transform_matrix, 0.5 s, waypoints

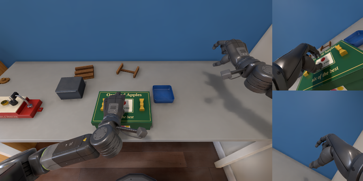R 599 -361 261, 78 8 -62, 62 6 79, 46, tips 15 -7 124, 21 68 125, 5 41 64, -10 38 59, -22 37 54. L 421 64 109, 57 -1 -82, -82 0 -57, 24, tips 15 -28 124, 24 -66 125, 6 -67 125, -10 -41 66, -21 -39 60. Base. Head 0 46. Camera 95 -2 573, 66 0 -75, 0 -100 0
right matrix: -0.098 0.617 0.781 0.599 0.995 0.057 0.080 -0.361 0.005 0.785 -0.619 0.261; gripper: 0.046; thumb: 0.015 -0.007 0.124; index: 0.021 0.068 0.125; middle: 0.005 0.041 0.064; ring: -0.010 0.038 0.059; little: -0.022 0.037 0.054
left matrix: -0.006 -0.823 0.568 0.421 -1.000 0.003 -0.006 0.064 0.003 -0.568 -0.823 0.109; gripper: 0.024; thumb: 0.015 -0.028 0.124; index: 0.024 -0.066 0.125; middle: 0.006 -0.067 0.125; ring: -0.010 -0.041 0.066; little: -0.021 -0.039 0.060
base: 0.000 0.000 0.000
head: -0.001 0.798

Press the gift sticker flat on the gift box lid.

right matrix: -0.099 0.617 0.781 0.599 0.995 0.058 0.080 -0.361 0.004 0.785 -0.620 0.261; gripper: 0.047; index: 0.021 0.067 0.125; middle: 0.005 0.040 0.064; ring: -0.010 0.038 0.060
left matrix: -0.007 -0.823 0.568 0.421 -1.000 0.003 -0.007 0.061 0.004 -0.568 -0.823 0.109; gripper: 0.025; thumb: 0.015 -0.027 0.124; index: 0.024 -0.067 0.125; middle: 0.007 -0.067 0.125; ring: -0.010 -0.040 0.065
head: -0.002 0.799
